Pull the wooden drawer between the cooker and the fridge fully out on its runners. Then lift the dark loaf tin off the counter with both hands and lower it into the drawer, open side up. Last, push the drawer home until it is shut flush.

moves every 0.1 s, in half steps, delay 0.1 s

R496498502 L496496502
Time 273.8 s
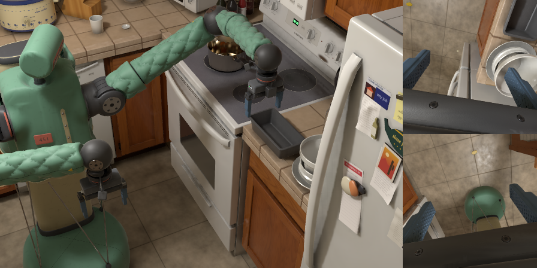C541 R431806513500600500410500455110e305767509 L555789613500600500590500545110e516763730

R496494502 L496494502
R496488500e514498498 L496488502e504488486
R498480500e514488498 L496478502e504478486
R498472502e514480498 L496470502e504468486
R496466502e514474498 L496464502e504462486
R496458502e514466498 L496456502e504456486
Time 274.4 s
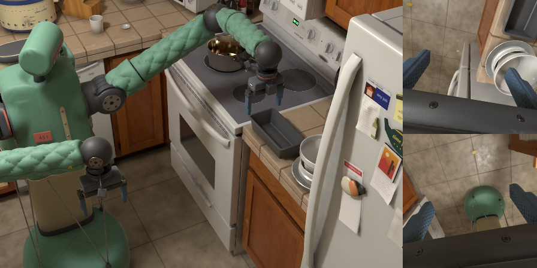C541 R431802513500600500410500455110e305764509 L555786613500600500589500545110e516759730

R496450500e514460500 L496448500e502450484
R496444500e516460500 L496444500e500446482
R496446502e516462500 L496446502e500448484
R498452502e516464500 L496452502e502452486
R498456502e516466498 L498456502e504456486
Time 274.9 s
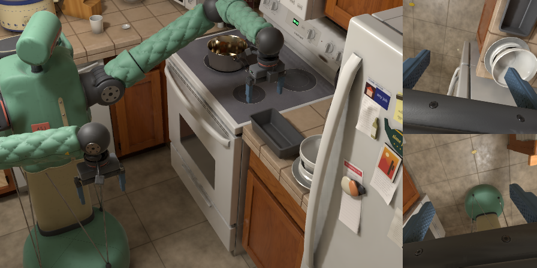C541 R431788513500600500410500455110e305750509 L555772613500600500589500545110e515745730

R498456500e514466498 L498456502e504454486
R496456500e514464498 L496454502e504454486
R496454502e514462500 L494452502e504452486
R496456502e514464498 L496454502e504452486
R496454502e514462498 L496452502e504450484
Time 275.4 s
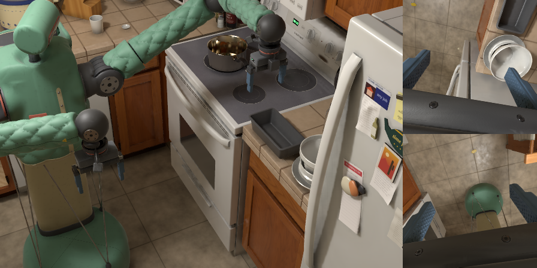C541 R431778513500600500410500455110e305741509 L555762613500600500590500545110e515736730

R496454502e514462498 L496452502e504452484
R496452500e514462500 L496452500e504452484
R496456500e516464498 L496456500e504454484
R496456502e516466498 L496456502e504452484
R496452502e516462498 L496452502e502450484
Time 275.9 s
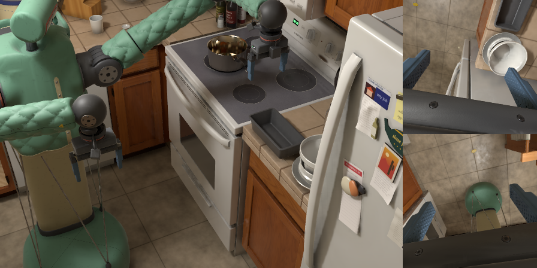C541 R431767513500600500410500455110e305729509 L555750613500600500590500545110e515724730

R496454502e516462500 L496452502e504452484
R496454500e516464500 L496452502e504452484
R496458502e516466498 L496456502e504454484
R496456502e516466498 L496456502e504452484
R496456500e516464498 L496456502e504452484
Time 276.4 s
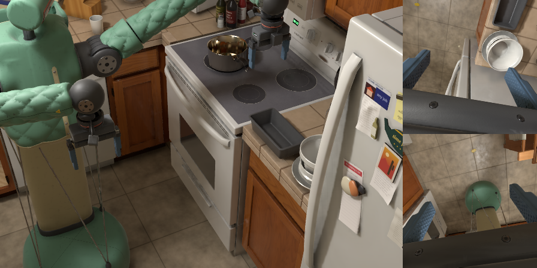C541 R431755513500600500410500455110e305718509 L556739613500600500590500545110e515713730

R496452500e516462500 L496452502e504450484
R496456502e516464498 L494454502e504454484
R496452502e516464498 L494450502e504450484
R496452502e516462498 L496450502e504448484
R496452502e516460500 L496450502e502446484
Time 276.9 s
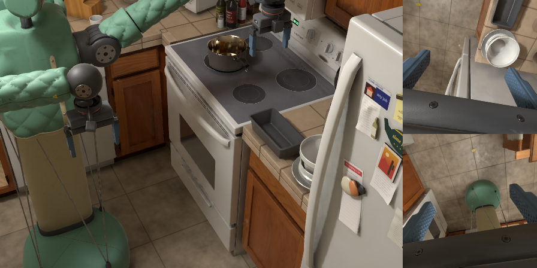C541 R431744513500600500410500455110e305707509 L555727613500600500590500545110e515702730

R496456502e516462500 L496454502e504450484
R496460500e516466498 L496458502e504456484
R496464500e516468498 L496464502e506458484
R496470502e516474496 L496470502e506462486
R496480502e516486498 L496480502e506474484
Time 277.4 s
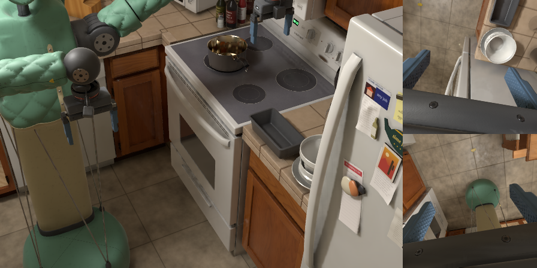C541 R431733513500600500410500455110e305695509 L556716613500600500590500545110e515690731

R496488502 L496488502
hold
hold
hold
L498514488494506498500
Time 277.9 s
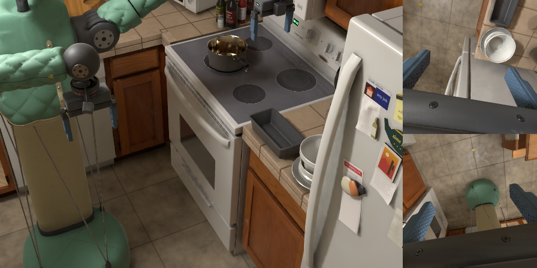C541 R431731513500600500410500455110e305692509 L556715613500600500589500545110e516688731

L503538474488512496500
L511566462482518496500
L515584452476524497500
L515596450472526495500
L513596454472526491500
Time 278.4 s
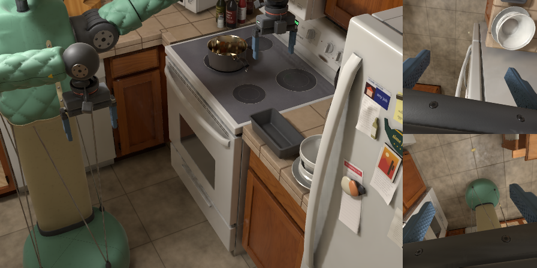C541 R431731513500600500410500455110e305692509 L559730603502599485595503530110e521698731

L509600460472524489500
L505600466474522487500
L501602472476520485500
L499602478478516483500
L500604482482514480500
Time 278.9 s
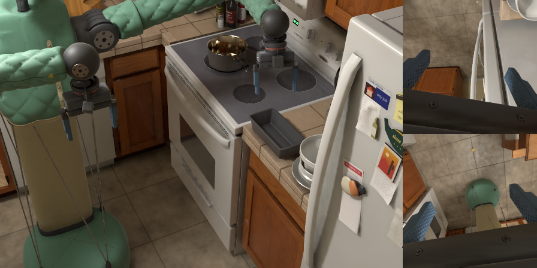C541 R431731513500600500410500455110e304692509 L562758593508592462599496510110e528726735

L500604486487512476500
L496608490493508472500
L492606496497504470500e498570504
L490606506499502468500e492570508
L488606516501502468500e486568514
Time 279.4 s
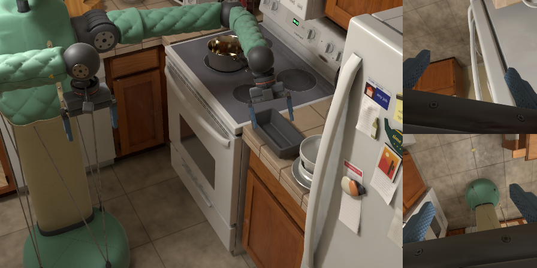C541 R431731513500600500410500455110e304693509 L562788589525585453596473503110e529759738

L489598526503500466500
R496498502 L487602536505500466500
L489594544503500466500
L489590552503500466500
L485588560503498468500e447576545
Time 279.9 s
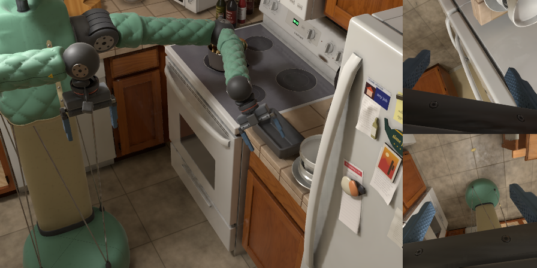C541 R431731513500600500411500455110e304692509 L560815598550574455584445502110e520786746

L486582566501498468500e439570551
L484580570501498468500
L484578572499498468500
L484578572499496470500
L482580570499494470500
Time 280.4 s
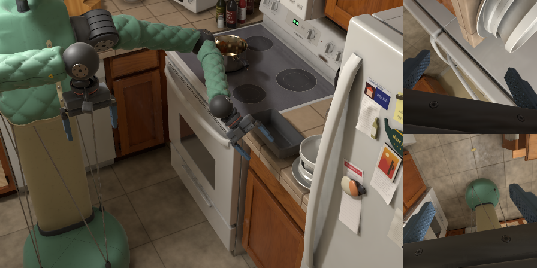C541 R431731513500600500410500455110e305693509 L557838615570557457564423502110e500807762

L483580562497492468500
L483582556499488466500e398592518
L483588546501484464500
L487584532501482466500
L492588518503480466500
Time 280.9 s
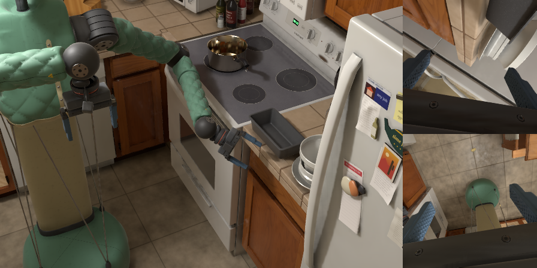C541 R431731513500600500410500455110e305693509 L553861630587534465538408507110e472830771

L500582504505478468500e426604432
L506580492507476470500e448594417
L514578482509476472500
L521576476511476472500
L525576473513474472500
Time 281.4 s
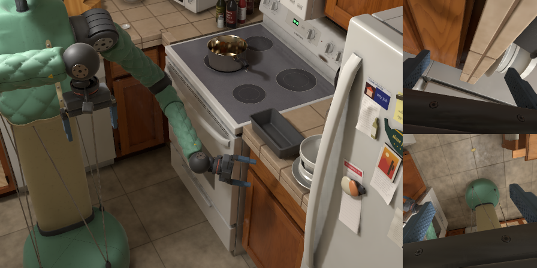C541 R431731513500600500410500455110e305693509 L555883629599509486510401506110e452856754

L531574473513474472500e501556382
L537574473513476472500
L544568481511478474500
L546566489509480478500
L538550499508484484500
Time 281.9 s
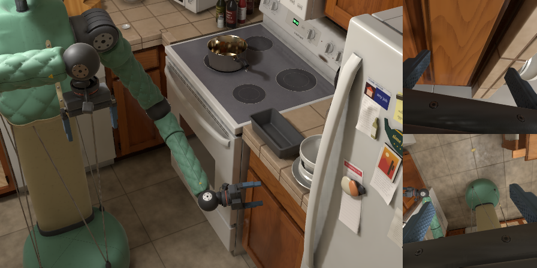C541 R431731513500600500410500455110e305692509 L565904622598484508484401494110e452870725

L526530505506490490500
L512514506
hold
L498496502500500500500
hold
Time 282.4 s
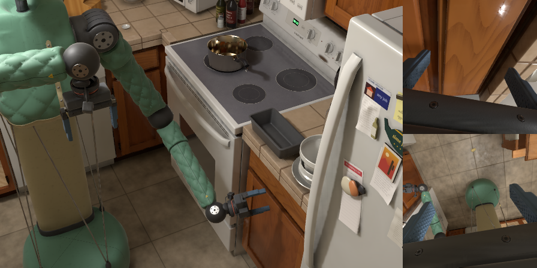C541 R431731513500600500410500455110e305692509 L570911622596477513478403489110e455872714

L502496502
L512494508
L524492513
L530492517500498500500
L530492517
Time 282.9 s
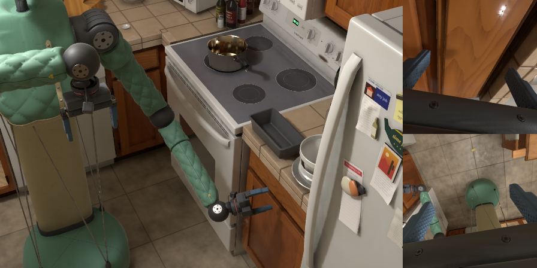C541 R431731513500600500410500455110e305692509 L574910624596477513478403489110e457872714

L524492515
L518492512
L516492512
L516492510
L516492510
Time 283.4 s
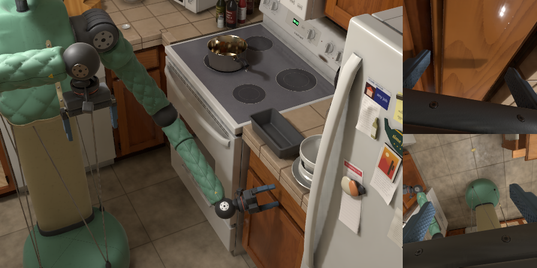C541 R431731513500600500410500455110e305692509 L581909628596477514478403489110e460870714

L514490510
L508482506
L502474504
L500466502
L500460502
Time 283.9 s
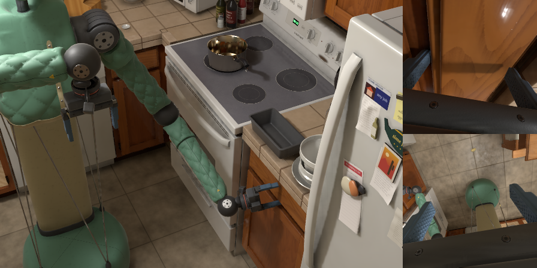C541 R432731513500600500410500455110e305692509 L583909629597480513481402490110e461869716

L498458500
hold
hold
L498460500
hold
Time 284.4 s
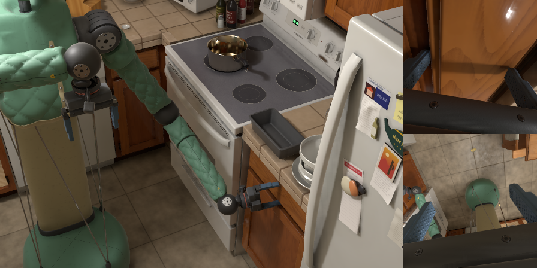C541 R431731513500600500410500455110e303692509 L583908629598483513484402492110e460869718

L498456500
L498454500
L494454498
L488454494
L484456492
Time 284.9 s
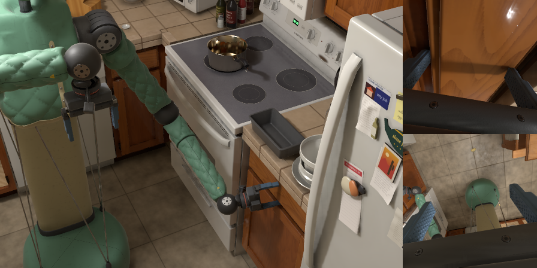C541 R432731513500600500410500455110e303692509 L583908629598483513484402493110e459869718

L480458490
L480462490
L480468490
L480472490
L482474490
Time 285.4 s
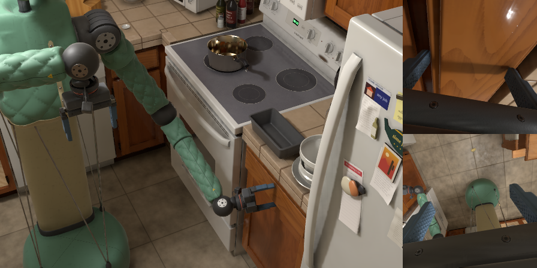C541 R431730513500600500410500455110e302692509 L578908626598483513484402493110e457870717

L488476494
hold
hold
hold
L498474500
L484476492
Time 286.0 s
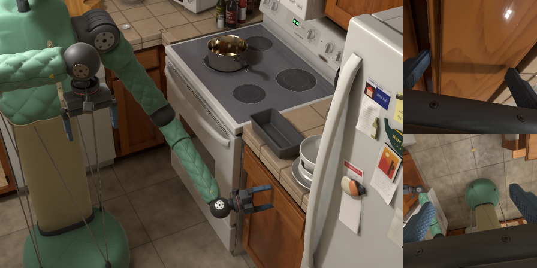C541 R431731513500600500410500455110e304692509 L575908625597481513482402491110e456871716

L466476483
L443476471
L427476464
L415476458
L409476454
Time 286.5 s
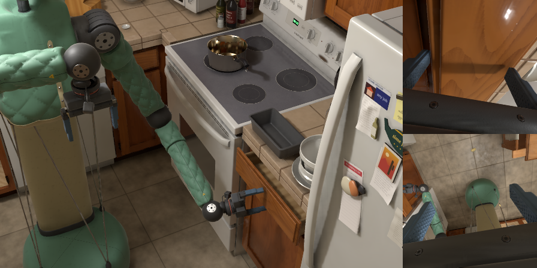C541 R431731513500600500410500455110e304692509 L565909620597480514482402491110e451874715

L407476454
L407478452
L409478454
L407480454
L405480452
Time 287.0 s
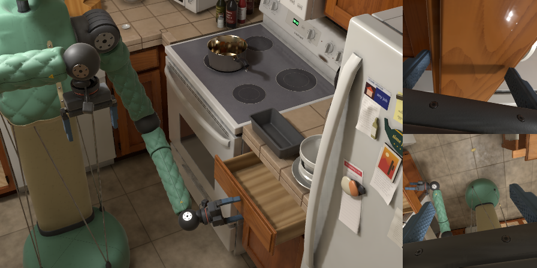C541 R431731513500600500410500455110e304692509 L541908608597481514482402491110e438879711

L405482452
L407482452
L409484454
L417484458
L427484462
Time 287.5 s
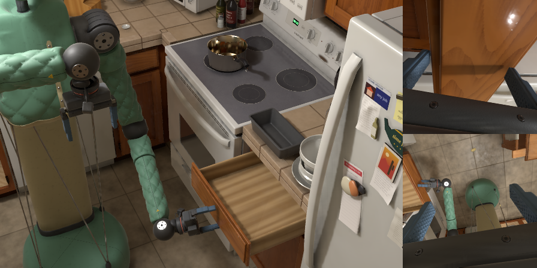C541 R431731513500600500410500455110e304692509 L517909596597481514482402490110e426882704

L445486471
L457486477
L472486485
L478486487
L486486492
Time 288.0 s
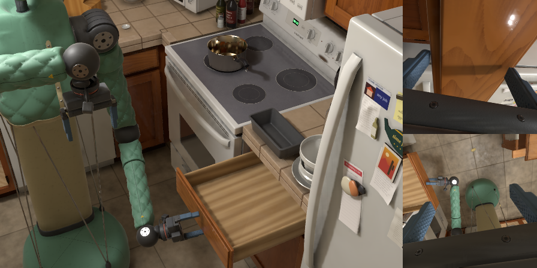C541 R431731513500600500410500455110e305692509 L503909589597480515481402490110e419884698

hold
hold
R492496502
L490488494
L482500490
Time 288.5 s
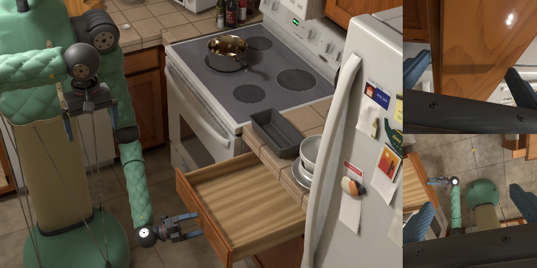C541 R431731513500600500410500455110e305692509 L502909588597479514480403489110e419884698

L472512485
L449510475498504498500
R498498498 L443496475494508502500
L460472481486516506500
L486454490478522511500
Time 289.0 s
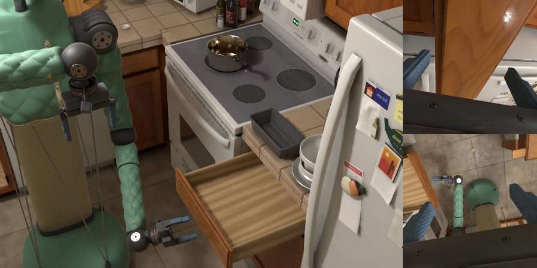C541 R430731513500600500410500455110e305692509 L493909583597478512479403492110e415884695

L498442496474526513500
L502436498474528511500
R498496504 L502432496476528511500
L500426496476528513500
L500422494476528515500
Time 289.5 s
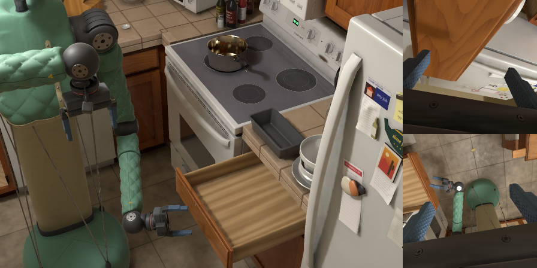C541 R431731513500600500410500455110e306692509 L492895581599489493490402517110e418883709

R500498504 L500420494478528515500e535486543
R510510516500500496500 L500414496480528514500e543482543
R523526531502498490500 L504410500480530514500
R537544549504498486500 L510408506482530516500
R547556561506496482500 L518406512484528518500
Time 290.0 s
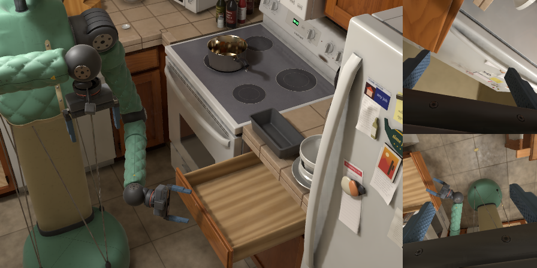C541 R433734516503600501411503455110e307694508 L492873580595499468511407536110e426878723

R552564567508496480500e526548483 L532408521489526522500e575466550
R553564565507496478500e526548485 L543416531493526524500e595454558
R554564567507494478500e530552485 L555426543497522524500e603442562
R554564569509494478500e532560483 L565438553503516524500e605432562
R552560569509494476500e532562485 L573454558507508524500e603424558
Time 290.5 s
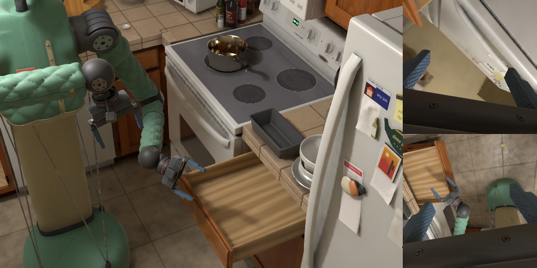C541 R448751533521598507415521452110e313705505 L502851586583515446540417539110e447867740

R552564569509494476500e534566485 L577466564511504526500
R550562567511494476500e534570487 L580476566515500526500
R550564567513494476500e536574489 L582484570517494526500
R550562567511494478500e542574493 L580488570519490528500
R552562569511492478500e546578495 L580486572521486530500
